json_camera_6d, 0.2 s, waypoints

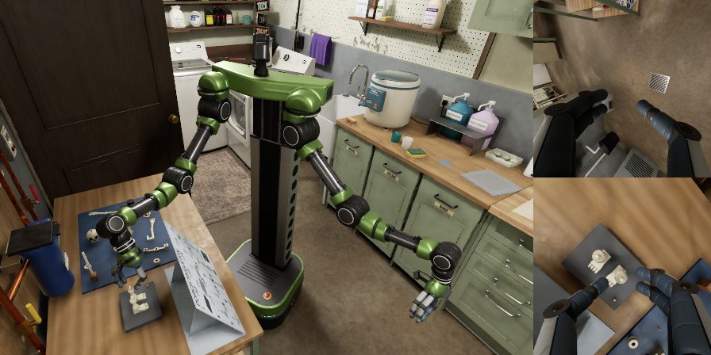R -499 388 1113, -16 92 34, -97 -21 11, 36, tips 0 -27 145, 12 26 146, -12 26 146. L 522 474 1042, -47 88 7, 72 34 61, 40, tips 0 29 146, 12 -28 147, -12 -28 147. Base. Camera 1069, 2 -83 -55
{"right": {"position": [-0.499, 0.388, 1.113], "rotation": [-0.177, 0.316, -0.932, -0.971, -0.212, 0.113], "gripper": 0.036, "thumb": [0.000, -0.027, 0.145], "index": [0.012, 0.026, 0.146], "middle": [-0.012, 0.026, 0.146]}, "left": {"position": [0.522, 0.474, 1.042], "rotation": [-0.514, -0.338, 0.789, 0.716, 0.337, 0.611], "gripper": 0.040, "thumb": [0.000, 0.029, 0.146], "index": [0.012, -0.028, 0.147], "middle": [-0.012, -0.028, 0.147]}, "base": [0.000, 0.000, 0.000]}

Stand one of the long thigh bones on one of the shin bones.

{"right": {"position": [-0.517, 0.352, 1.098], "rotation": [0.124, 0.191, -0.974, -0.952, -0.254, -0.171], "gripper": 0.037, "thumb": [0.000, -0.028, 0.145], "index": [0.012, 0.027, 0.146], "middle": [-0.012, 0.026, 0.146]}, "left": {"position": [0.522, 0.474, 1.042], "rotation": [-0.514, -0.338, 0.789, 0.716, 0.337, 0.611], "gripper": 0.040, "thumb": [0.000, 0.028, 0.146], "index": [0.012, -0.028, 0.147], "middle": [-0.012, -0.027, 0.147]}, "base": [0.000, 0.000, 0.000]}
